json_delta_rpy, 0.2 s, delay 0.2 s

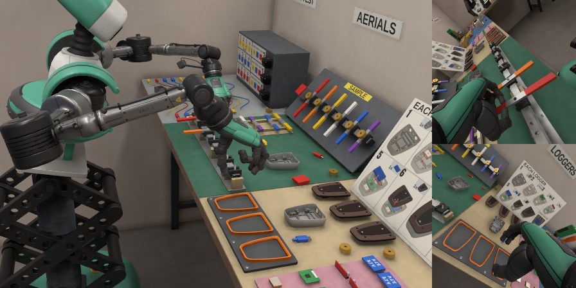R 397 -502 172, 0 0 -100, 100 2 0, 51, tips 16 14 124, 24 79 125, 6 80 125, -10 40 66, -21 39 60. L 498 49 66, 2 3 -100, -1 100 3, 2, tips 18 -34 106, 19 -57 108, 6 -45 62, -10 -43 56, -22 -42 51. Base. Camera 64 -1384 670, 27 86 -42, 96 -28 4

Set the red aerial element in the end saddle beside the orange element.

{"left": {"position": {"x": 0.1, "y": -0.1, "z": -3.4}, "grip": 0.00}}
